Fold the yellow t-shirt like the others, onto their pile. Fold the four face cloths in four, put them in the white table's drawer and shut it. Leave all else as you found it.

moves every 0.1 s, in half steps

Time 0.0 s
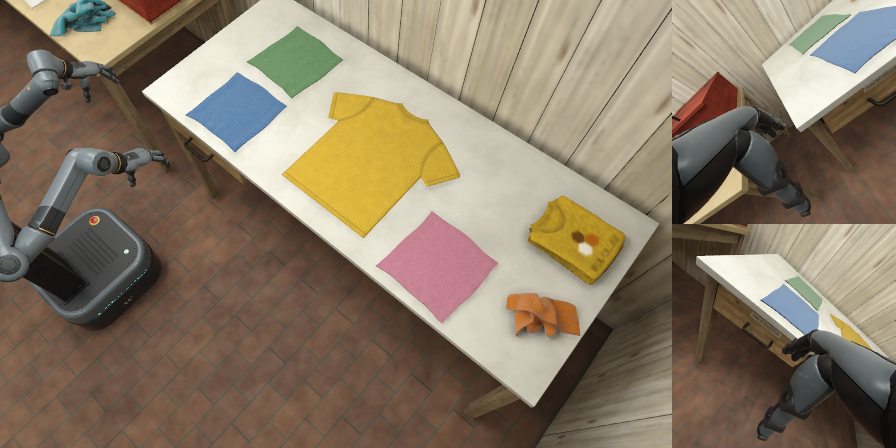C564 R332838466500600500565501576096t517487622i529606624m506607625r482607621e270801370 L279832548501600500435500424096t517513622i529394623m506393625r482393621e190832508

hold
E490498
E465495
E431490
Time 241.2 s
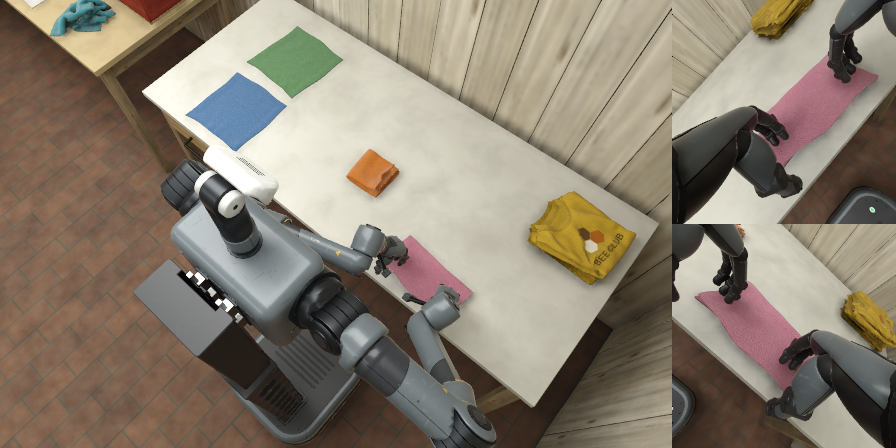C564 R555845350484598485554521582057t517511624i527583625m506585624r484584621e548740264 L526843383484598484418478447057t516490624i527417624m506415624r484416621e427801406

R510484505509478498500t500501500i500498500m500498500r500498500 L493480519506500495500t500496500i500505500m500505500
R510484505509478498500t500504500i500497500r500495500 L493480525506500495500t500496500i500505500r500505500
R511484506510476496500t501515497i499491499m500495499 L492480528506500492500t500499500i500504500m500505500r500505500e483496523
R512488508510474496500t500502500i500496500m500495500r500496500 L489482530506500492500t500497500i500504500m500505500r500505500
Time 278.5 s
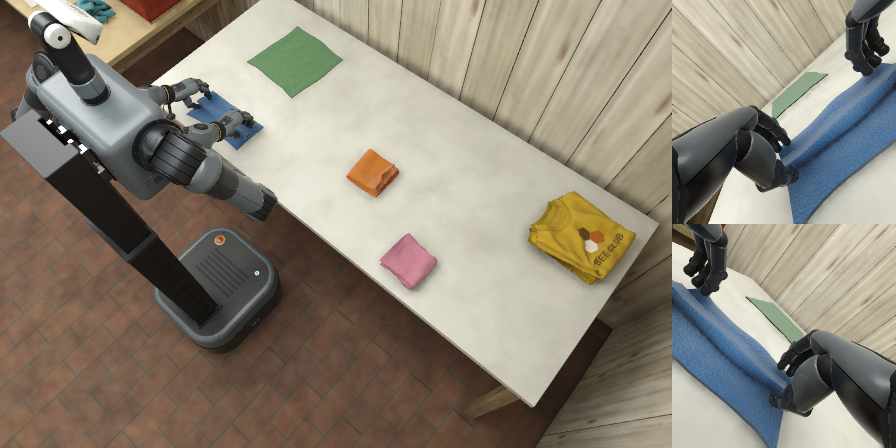C564 R401850514521595523549470582036t517521623i526573625m506573625r485573621e435798413 L365849547521595524431531435036t517479624i526427625m506427625r485427621e267784474

R503496503474500522500t500492500i501507500m500507500r499508500 L504496505474500522500t500507500i501493500m500494500r499493500
R503496503474500522500t500497500i500502500m500502500r500503500 L501496504473500524500t500503500i500498500m500498500r500498500
R503496503476500524500t500493500i501507500m500507500r499507500e509494513 L501498502473500524500t500508500i501492500m500492500r499492500
R501498502476500524500t500497500i500503500m500503500r500503500 L501500502474500522500t500503500i500497500m500497500r500497500
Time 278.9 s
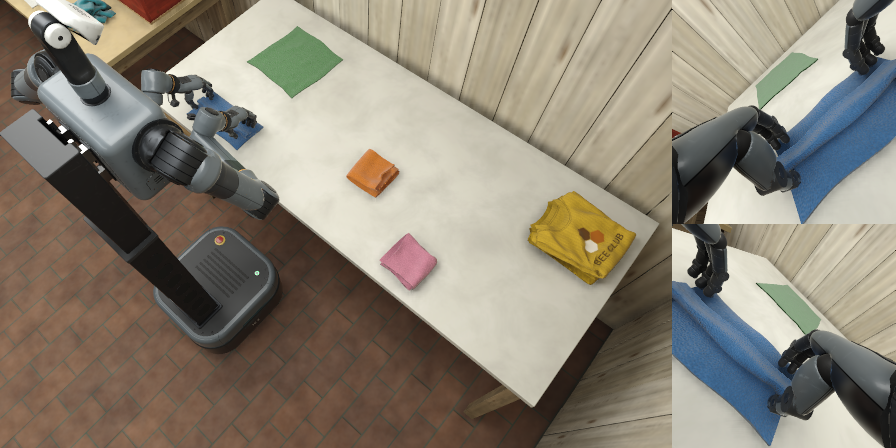C564 R401849515504600504552494585048t517515623i526579625m506579625r485579621e436797415 L365849546504600504427506432047t517485624i526421625m506421625r485421621e264775500

R504500502476500521500t500495500i500505500m500505500r500505500 L503500503476500521500t500505500i500495500m500495500r500495500
R501502502477500520500m500503500 L501500502477500520500
R498502501480500517500t500497500i500503500m500503500 L501502502479500518500t500504500i500497500m500497500r500497500
R500502500482500516500t500498500i500502500m500502500r500502500 L501502502482500516500i500498500m500498500r500498500
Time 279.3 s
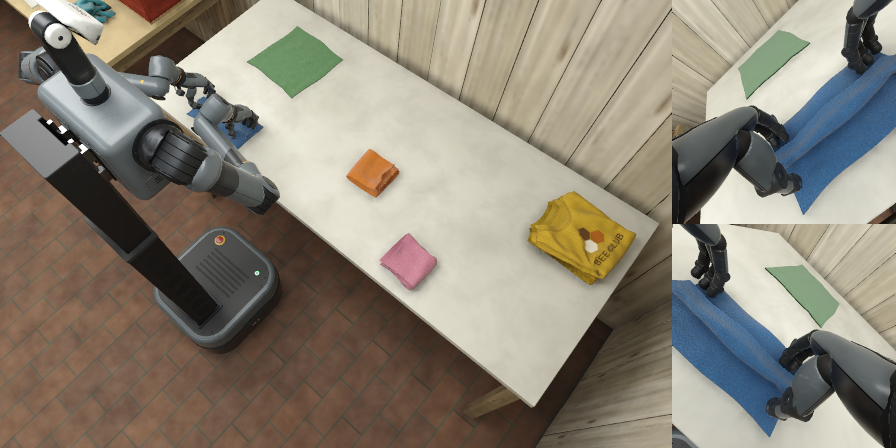C564 R401850514490599488551516585055t517511623i527582625m506583625r484583621e436796418 L365850546490599488428484432054t517489624i527418625m506418625r484418621e268770513

R501502502485500513500 L501502502485500513500
R501502502489500509500t500499500 L500502500489500509500r500499500
L500500500494500505500
hold
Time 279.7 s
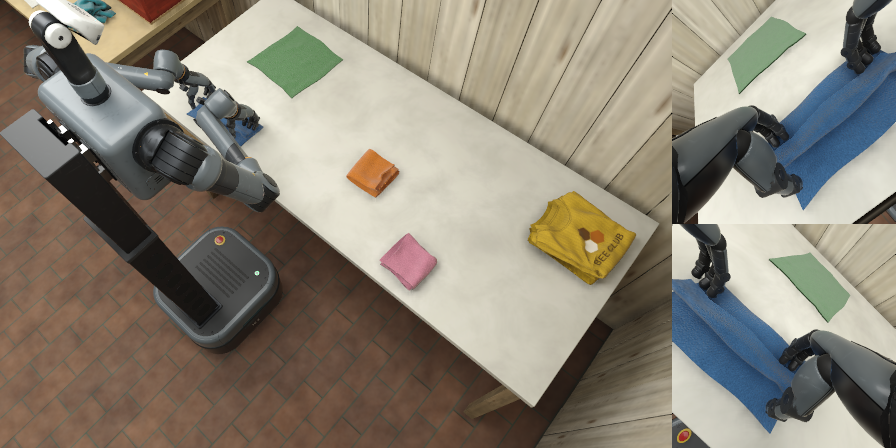C564 R401850514484597481550524583057t517510623i527583625m506583625r484584621e436796420 L365850546484597481429475434056t517490624i527417625m506417625r484417621e271769518

hold
hold
R498500494 L497500497
R495500491 L493500492
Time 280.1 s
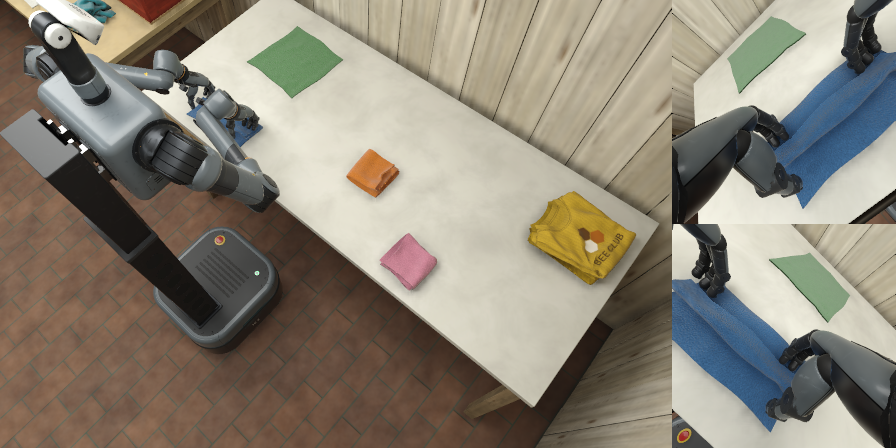C564 R400850513484597482550524584057t517510623i527583625m506583625r484584621e436796420 L364850546484597481429476434056t517490624i527417625m506417625r484416621e271769518

R492500491 L492500491
R492500491 L494500490
R491500489 L492500488
R491500489 L490500488
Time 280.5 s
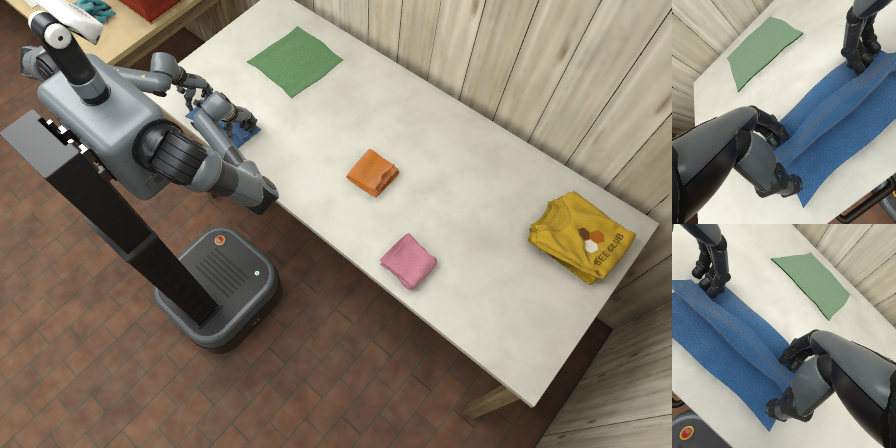C564 R399850512484597482550524583057t517510623i527583625m506583625r484584621e435797418 L363850544484597482429476434056t517490624i527417625m506417625r484416621e269769516

R490498488 L488496486
R487494485 L488492486
R486490483e505500493 L487490485
R486488483 L486488483
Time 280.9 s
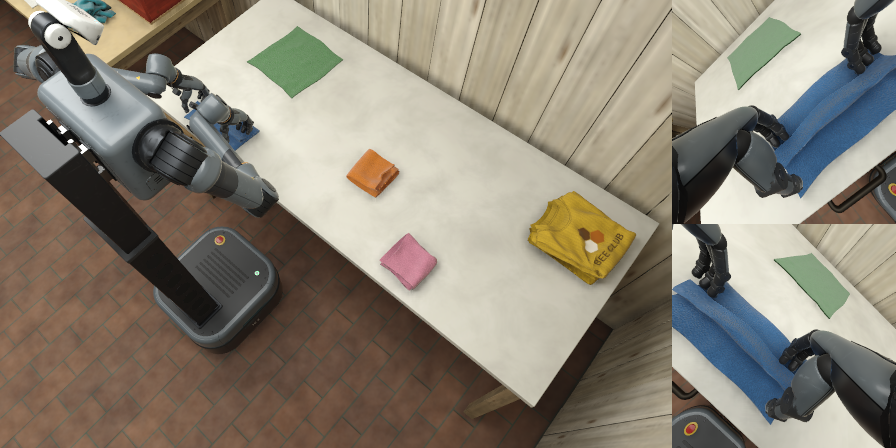C564 R396849508484597482550524584057t517510623i527583625m506583625r484584621e435797417 L360848540484597482429476434056t517490624i527417625m506417625r484416621e266766515

R484490482 L483490480
R480492477 L482492479
R482492479 L483492478
R486488481500498500500t500501500i500499500m500499500r500499500 L483488480502504499500t500498500i500501500m500501500r500503500
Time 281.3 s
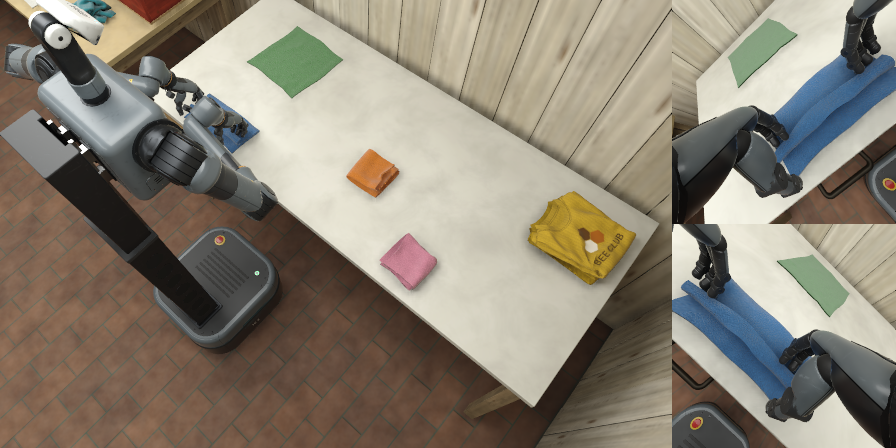C564 R392847504484597482550524584057t517510623i527583625m506583625r484584621e434798414 L356847537484597482429476434056t517490624i527417625m506417625r484416621e263763513

R495482485503498497500 L488484486503514495500t500499500r500501500
R504476489506496495500m500499500r500497500 L489480491502524490500r500502500
R511472488508496493500t500505500i500497500m500499500r501494500 L492476494504528489500t500496500i500503500m500502500r500505500
R515470484509496492500t500502500i500498500m500498500r500498500 L492478497504528489500t500498500i500502500r500501500
